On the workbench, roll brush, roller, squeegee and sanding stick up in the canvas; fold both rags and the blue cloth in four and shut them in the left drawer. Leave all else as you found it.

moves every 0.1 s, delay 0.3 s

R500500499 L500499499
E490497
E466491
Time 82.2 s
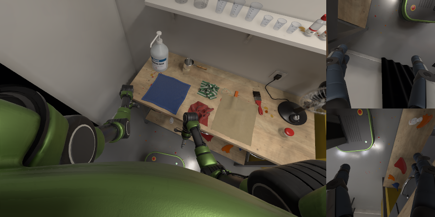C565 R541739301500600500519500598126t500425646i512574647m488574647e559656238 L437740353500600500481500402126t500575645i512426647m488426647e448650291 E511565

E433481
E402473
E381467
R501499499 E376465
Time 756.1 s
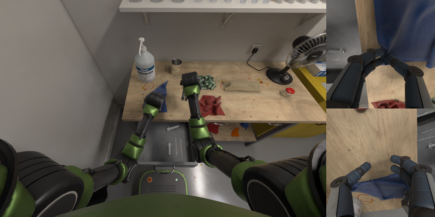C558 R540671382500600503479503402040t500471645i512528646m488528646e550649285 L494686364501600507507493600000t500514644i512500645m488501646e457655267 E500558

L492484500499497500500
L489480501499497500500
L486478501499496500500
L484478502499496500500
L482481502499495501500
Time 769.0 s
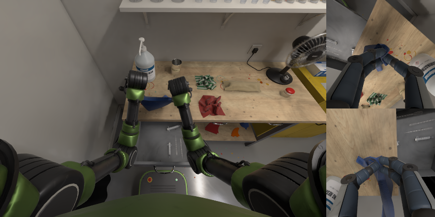C558 R520657365501600510492510401000t500491644i512505644m488504645e545652276 L464648366493599513457486589000t500514644i512501645m488501646e458651280 E500558

R515473498505503499500 L506478494504496502500
R514472498505503500500 L506478493505497502500
R513472498505503499500 L505478492505498503500
R513472496506503499500 L505478492505499504500
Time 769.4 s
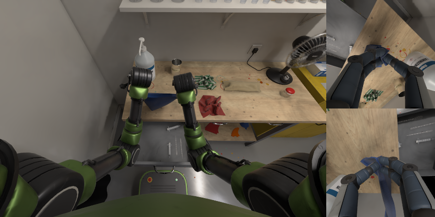C558 R527647365502599516489516402000t500491644i512505644m488504645e546651278 L467640365490598517453480586000t500514644i512501645m488501646e461649282 E500558

R512471494507504498500 L504478491505499504500
R511471491508504498500 L504478490506499503500
R510472488508504498500 L503479488506498503500
R509473485508504498500 L502480488505498503500
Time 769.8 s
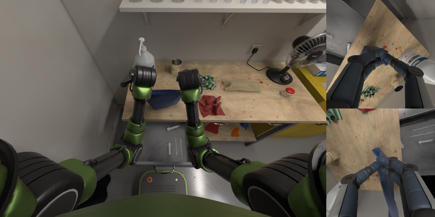C558 R531637365503598522486522404000t500491644i512505644m488504645e545650280 L469632363486596523451473583000t500514644i512501645m488501646e463648283 E500558

R509474484508504498500 L502481488505498504500
R508477485507504498500 L501482489504499504500
R507480486506504498500 L500485490504499503500
R505485489504503499500 L499488492503499502500
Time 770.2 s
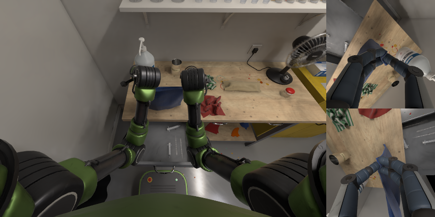C558 R534627361506595531482532407000t500491644i512505644m488504646e545650280 L471625360483594529451466580000t500514644i512501645m488501646e466648283 E500558

R504488491503502499500 L498492494502499502500
L497495496
R503496497501501499500
hold
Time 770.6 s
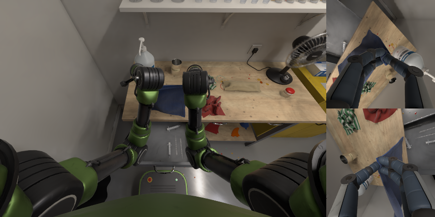C558 R536620357508592538479539410000t500491644i512505644m488504646e543650280 L472619357480592534451461578000t500514644i512500645m488501646e469647283 E500558

hold
hold
hold
hold
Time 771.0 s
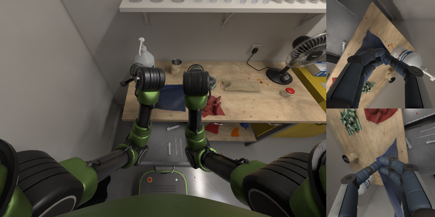C558 R537618356509592539478540411000t500491644i512505644m488504646e543650280 L472618356479592534451460578000t500513643i512500645m488501646e469647283 E500558

hold
hold
hold
hold
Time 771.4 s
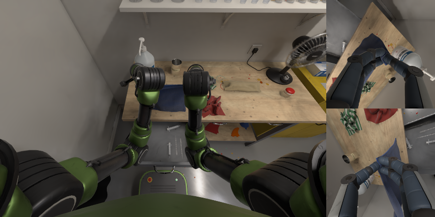C558 R537618356509592539478540411000t500491644i512505644m488504646e543650280 L472618356479592534451460578000t500513643i512500645m488501646e469647283 E500558

hold
hold
hold
hold
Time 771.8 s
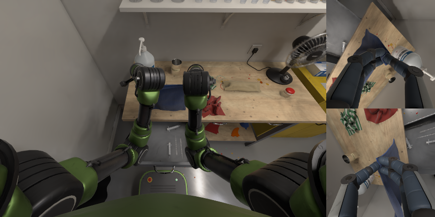C558 R537618356509592539478540411000t500491644i512505644m488504646e543650280 L472618356479592534451460578000t500513643i512500645m488501646e469647283 E500558

R502502494499501500500 L498501495499501500500
R502504489497501500500 L500503490498502499500
R503507482495501501500 L502506484496504499500
R503510477493501501500 L503508479494505498500
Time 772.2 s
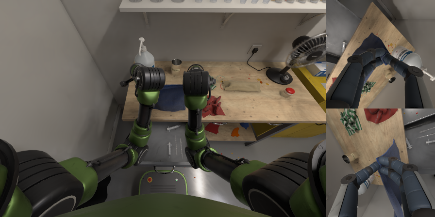C558 R537618356509592539478540411000t500491644i512505644m488504646e543650280 L472618356479592534451460578000t500513643i512500645m488501646e469647283 E500558

R503513475492500502500 L504511477493506497500
R502515475491500502500 L504513477493507497500
R503517477491500502500 L503515478493507497500
R502519478492500501500 L502517479493506497500
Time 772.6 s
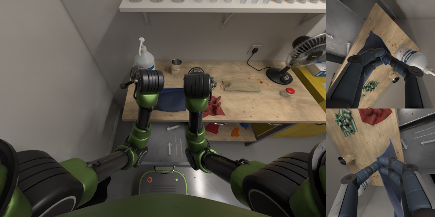C558 R537620351508593535477536409000t500491644i512505644m488504646e543651278 L473620352482593531454464581000t500514643i512500645m488501646e469648281 E500558

R502520479493500501500 L501518479493506497500
R503521481493500501500 L501520480493506497500
R503523485493500502500 L501522483494506497500
R504525491494501502500 L501524487494505498500
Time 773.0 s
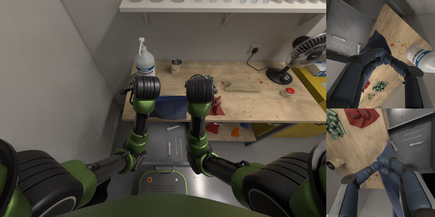C558 R538626343506597525477526406000t500491644i512505644m488504646e545653275 L475625344488596525459472587000t500513643i512500645m488501646e466650277 E500558

R504526497495500501500 L502526493494504498500
R505525503495500501500 L503526499495502498500
R506521510 L504525507496501499500
R506517516497500501500 L505521513497500499500
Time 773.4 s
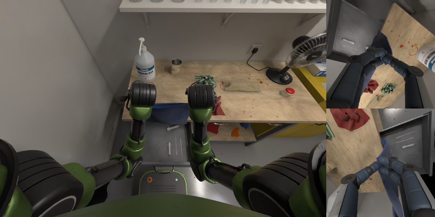C558 R539634338504598518476518405000t500491644i512505644m488504646e549655268 L476632338493598518465480591000t500513643i512500645m488501646e462653271 E500558

R505513521 L504516519497500499500
R504510525498499500500 L504511523
R504507527 L503508526
R504506527499499500500 L503506527499500500500
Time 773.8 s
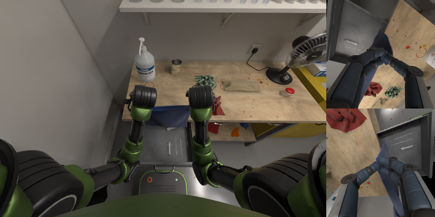C558 R540641341503599513476513404000t500491644i512505644m488504646e551656265 L477641340495599513466486593000t500513643i512500645m488501646e460654268 E500558

R504506526499499501500 L502506527499500499500
R504507526 L503506527499500499500
R504508526 L503507527
R505508526499500500500 L503508527499500500500
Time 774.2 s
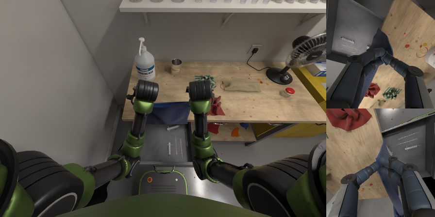C558 R542645350503599511477511403000t500491644i512505644m488504646e551654270 L479644349495599511466488593000t500513643i512500645m488501646e461653272 E500558

R505508526 L503508526
R505508527500499500500 L504508526
R505508526500499500500 L504508526
R504508526 L504508527500500499500
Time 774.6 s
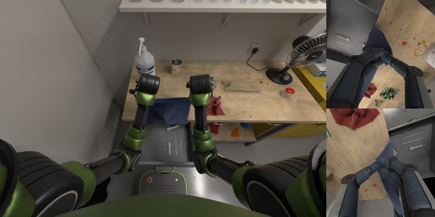C558 R543647359502600510478510403000t500491644i512505644m488504646e551653275 L480646358496599509466490593000t500513643i512500645m488501646e462651278 E500558

R504509526 L503509527
R504510526500500500500 L503510526
R504510525 L503510526
R504511525 L503511525
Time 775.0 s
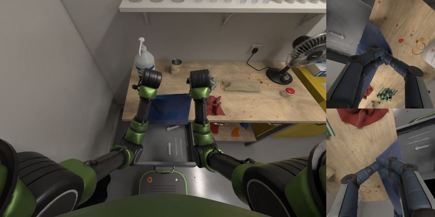C558 R545650368502600509479509403000t500491644i512505644m488504646e551651280 L482649368496600509466491593000t500513643i512500645m488501646e463648283 E500558

R503512525501499500500 L502512525
R503513524 L502513524
R502514523502500500500 L502514524501500501500
R502515523 L502515524502500501500
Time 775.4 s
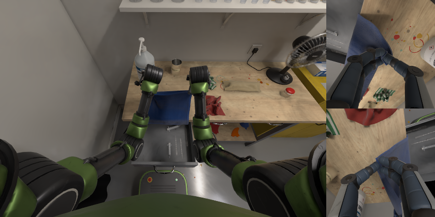C558 R546653376502600508479509403000t500491644i512505644m488504646e552649285 L483652376497600509466491593000t500513643i512500645m488501646e464646288 E500558

R502516523502500500500 L502515523
R502516523502500499500 L501516523502500500500
R502516522502500499500 L501517523502500500500
R502516522502500500500 L501517523
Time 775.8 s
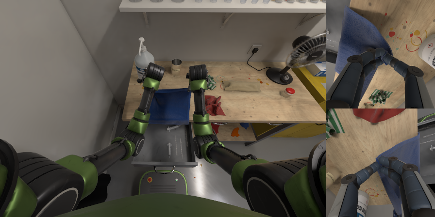C558 R547658386502600509479510403000t500491644i512505644m488504646e552647289 L484658386496599509466490593000t500513643i512500645m488501646e465643292 E500558

R502516522502500500500 L501517522502500500500
R502517522502500500500 L501517522
R502517521502500499500 L500517522502500501500
R502516521503500500500 L500517522502500501500
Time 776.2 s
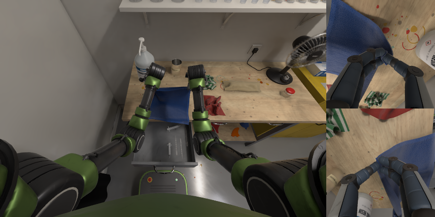C558 R548664394502599511479511403000t500491644i512505644m488504646e552645292 L485663394496599511466488593000t500513643i512500645m488501646e466641295 E500558

R502516521503500500500 L501517522503500501500
R502517521503500500500 L501517521
R502516521503500499500 L501518521503501501500
R502517520503500499500 L500518521503501501500
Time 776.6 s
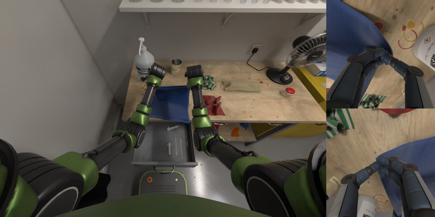C558 R549670402503599513480513403000t500491644i512505644m488504646e552643295 L486669402495599513466486593000t500513643i512500645m488501646e467638299 E500558

R501517520503500499500 L500519521503500501500
R501517520503500499500 L500518521503500500500
R501517520503500499500 L500518521503500500500
R500516521503500500500 L500518521503500501500
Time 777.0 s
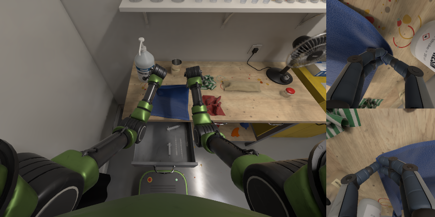C558 R549676410503599516480516403000t500491644i512505644m488504646e552640299 L486675410494599516466483593000t500513643i512500645m488501646e468634303 E500558

R500516521504500500500 L499518521503500501500
R500516520504500499500 L499518520504500501500
R500515518504500499500 L499516518504500501500
R499512516504500499500 L499514516
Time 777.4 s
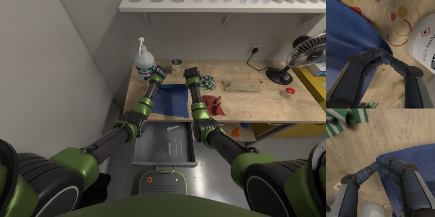C558 R550683418504598519480520404000t500491644i512505644m488504646e552637304 L487682418493598519467480592000t500513643i512500645m488501646e469629309 E500558

R499509512 L498510512502500501500
R499507508502500500500 L498507508502500500500
Le502488509
L498501499501500500500
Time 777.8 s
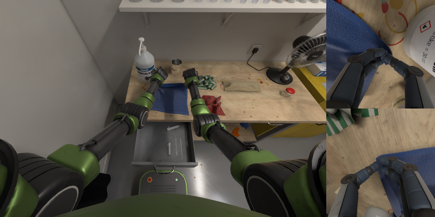C558 R550688425505597523480524405000t500491644i512505644m488504646e551632309 L487688425491597522467476591000t500513643i512500645m488501646e471620315 E500558

hold
hold
hold
Rt500528482m500478487 L499498497i500520488m500523486
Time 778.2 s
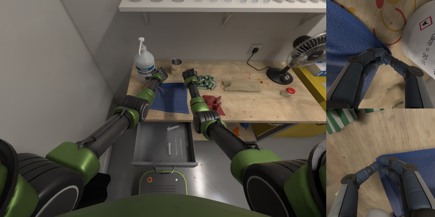C558 R549690428505597525480525405000t500491644i512505644m488504646e551630311 L487689428491597524467474591000t500513643i512500645m488501646e472615319 E500558

R501498499t500519489i500489494m500487492 Lt500480490i500511493m500513491
Rt500501498i500505500m500505499 L499497496t500496498i500493499m500493498
R500497499t500487501i500517502m500517501 L499497495t500508502i500480502m500479501
Rt500484502i500518503m500519502 L500497495t500512503i500479502m500477502
Rt500485502i500515502m500516501 L500497495t500513503i500483502m500480502
